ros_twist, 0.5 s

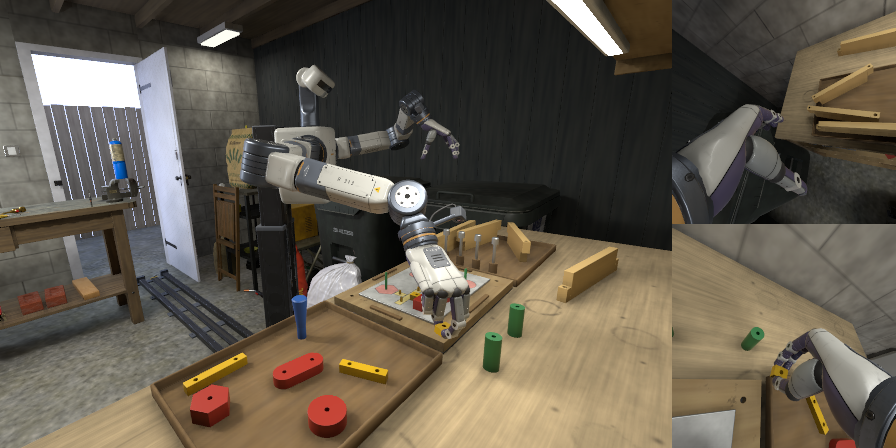R 428 -741 72, 0 -1 -100, 46 -89 0, 13, tips 15 31 124, 24 57 126, 6 60 125, -10 42 56, -22 42 51. L 528 46 314, 0 0 -100, -100 0 0, 96, tips 15 12 123, 21 -106 124, 4 -106 125, -13 -107 122, -28 -104 102. Base. Camera 328 -1266 384, -15 96 -24, 99 14 -4

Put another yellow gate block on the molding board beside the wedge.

right_twist: {linear: {x: -0.039, y: 0.115, z: 0.011}, angular: {x: 0.01, y: 0.00, z: 1.10}}
right_gripper: {position: 0.000}
right_thumb: {thumb_x: 0.000, thumb_y: 0.000, thumb_z: 0.000}
right_index: {index_x: 0.000, index_y: 0.000, index_z: 0.000}
right_middle: {middle_x: 0.000, middle_y: 0.000, middle_z: 0.000}
right_ring: {ring_x: 0.000, ring_y: 0.000, ring_z: 0.000}
right_little: {little_x: 0.000, little_y: 0.000, little_z: 0.000}
left_twist: {linear: {x: 0.000, y: 0.000, z: 0.000}, angular: {x: 0.00, y: 0.00, z: 0.00}}
left_gripper: {position: 0.096}
left_thumb: {thumb_x: 0.000, thumb_y: 0.000, thumb_z: 0.000}
left_index: {index_x: 0.000, index_y: 0.000, index_z: 0.000}
left_middle: {middle_x: 0.000, middle_y: 0.000, middle_z: 0.000}
left_ring: {ring_x: 0.000, ring_y: 0.000, ring_z: 0.000}
left_little: {little_x: 0.000, little_y: 0.000, little_z: 0.000}
cmd_vel: {linear: {x: 0.000, y: 0.000}, angular: {z: 0.000}}
